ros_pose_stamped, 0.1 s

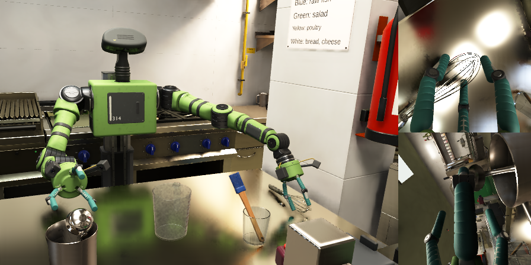R 786 -252 191, 100 9 1, 3 -23 -97, 88. L 733 469 38, 59 11 -80, 80 -17 57, 58. Camera 1552 -298 538, -88 40 -24, 40 92 4
right_pose: {position: {x: 0.7860, y: -0.2522, z: 0.1910}, orientation: {x: -0.570, y: 0.410, z: -0.538, w: 0.467}}
right_gripper: {position: 0.0883}
left_pose: {position: {x: 0.7334, y: 0.4688, z: 0.0380}, orientation: {x: 0.715, y: 0.623, z: 0.274, w: 0.160}}
left_gripper: {position: 0.0576}

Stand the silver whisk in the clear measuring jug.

right_pose: {position: {x: 0.7854, y: -0.2521, z: 0.1912}, orientation: {x: -0.570, y: 0.410, z: -0.538, w: 0.467}}
left_pose: {position: {x: 0.7335, y: 0.4620, z: 0.0810}, orientation: {x: 0.699, y: 0.629, z: 0.293, w: 0.176}}
left_gripper: {position: 0.0425}
